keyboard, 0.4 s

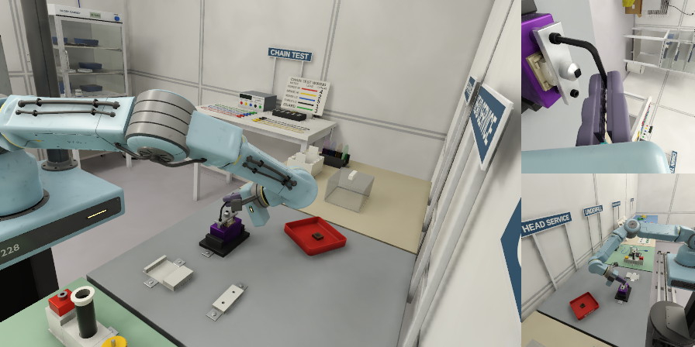R -42 382 702, -80 47 38, -46 -88 12, 3. Camera 498, 4 39 92, 99 -10 0

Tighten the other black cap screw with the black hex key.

> d12 s11 k1 e23 j1 x3
